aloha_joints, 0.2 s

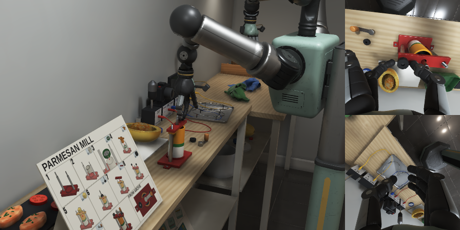R joints -11 137 5 97 -71 44 -42, 456 -500 321, 0 0 -100, -90 44 0, 24, tips 0 -22 144, 23 20 146, 0 20 146, -23 19 146. L joints 124 41 -118 125 -72 17 91, 437 192 170, 1 1 -100, -17 98 1, 33, tips 0 26 145, 23 -101 131, 0 -24 147, -23 -103 129. Torso joints 751. Base. Camera -343 1678 697, 46 -83 -30, -87 -50 5
[2.165, 0.714, -2.056, 2.189, -1.259, 0.301, 1.590, 0.26, 0.000, 0.026, 0.145, 0.023, -0.101, 0.131, 0.000, -0.024, 0.147, -0.023, -0.103, 0.129, -0.199, 2.396, 0.089, 1.693, -1.239, 0.773, -0.729, 0.19, 0.000, -0.022, 0.144, 0.023, 0.020, 0.146, 0.000, 0.020, 0.146, -0.023, 0.019, 0.146, 0.751, 0.000, 0.000, 0.000]

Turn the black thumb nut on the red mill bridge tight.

[2.163, 0.718, -2.054, 2.190, -1.259, 0.298, 2.084, 0.26, 0.000, 0.027, 0.145, 0.023, -0.104, 0.128, 0.000, -0.024, 0.147, -0.023, -0.102, 0.129, -0.199, 2.396, 0.088, 1.692, -1.239, 0.773, -0.729, 0.19, 0.000, -0.021, 0.144, 0.023, 0.019, 0.146, 0.000, 0.020, 0.147, -0.023, 0.019, 0.146, 0.751, 0.000, 0.000, 0.000]
